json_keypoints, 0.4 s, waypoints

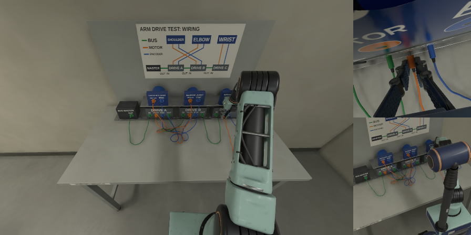R 698 -179 61, 29 2 -96, 6 -100 0, 14. Base. Camera 1 139 663, 74 3 -67, 4 -100 0
{"arm": {"points": [664.0, -180.5, 175.9, 697.3, -161.3, 60.9, 699.5, -195.7, 61.0]}, "base": [0.0, 0.0, 0.000]}

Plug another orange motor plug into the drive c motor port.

{"arm": {"points": [680.3, -178.7, 176.1, 715.8, -166.7, 61.7, 717.0, -186.7, 61.8]}, "base": [0.2, 0.0, 0.000]}
